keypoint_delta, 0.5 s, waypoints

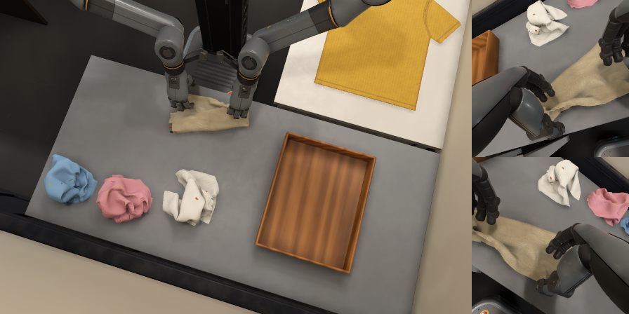R -151 1085 437, 19 96 22, -20 26 -94, 50, tips 17 13 123, 27 80 124, 6 80 125, -16 80 121. L -9 1087 417, -14 95 27, 11 -25 96, 50, tips 17 -13 124, 27 -80 125, 6 -80 125, -16 -80 121. Base. Camera 1165, 0 98 20, 100 0 0

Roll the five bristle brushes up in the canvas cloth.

R499500496502497524496507467t500483500i501515501m500517500r499517500 L501501500497496522494506464t500517500i502484500m500483500r499485500
